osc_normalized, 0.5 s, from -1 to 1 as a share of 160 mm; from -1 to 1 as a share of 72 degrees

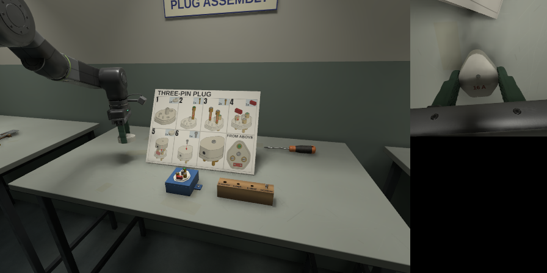R 724 190 102, 1 0 -100, -89 -46 -1, 52. Base. Camera 130 -383 417, 86 34 -39, 36 -93 -3

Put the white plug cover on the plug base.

[-0.237, -0.733, 0.044, -0.003, 0.005, 0.379, 0.24, 0.000, 0.000, 0.000]
